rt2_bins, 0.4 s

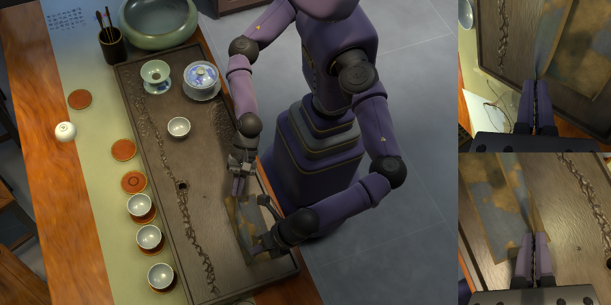R 417 250 66, 41 59 -70, 91 -34 25, 2. L 428 418 68, 57 -11 -81, -82 -5 -57, 2. Camera 629 777 1287, -17 -46 -87, -94 34 0

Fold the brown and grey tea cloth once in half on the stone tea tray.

0 96 130 107 115 142 133 252 97 130 107 133 135 127 253
